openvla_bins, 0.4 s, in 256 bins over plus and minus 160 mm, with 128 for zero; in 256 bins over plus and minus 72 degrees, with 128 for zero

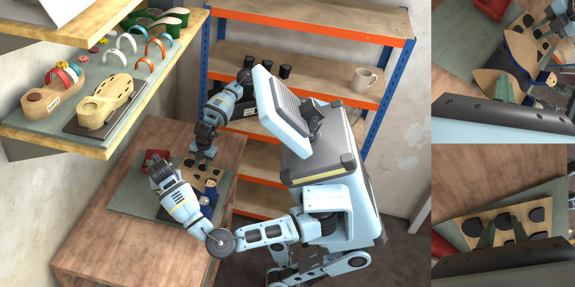R -60 101 1775, -7 75 65, 92 30 -25, 35. L -170 169 1514, 7 36 93, 97 -22 1, 0. Base. Camera 1283, 6 -75 -66

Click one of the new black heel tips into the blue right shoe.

130 117 116 128 123 124 53 128 128 128 128 128 128 1 128 128 128
